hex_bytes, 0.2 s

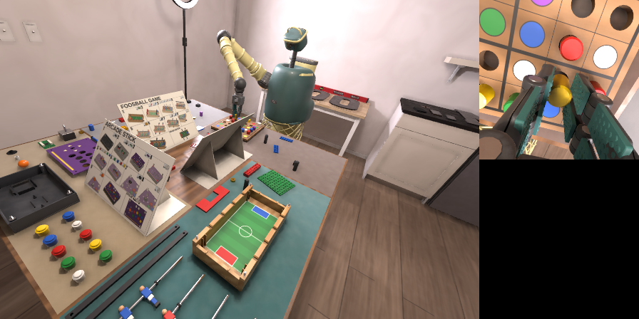R 52 592 1482, 0 100 -1, -87 1 49, 22. Base. Camera 667, 7 56 82, 99 -13 0

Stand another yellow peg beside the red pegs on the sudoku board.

804806864800800800DBB800800800
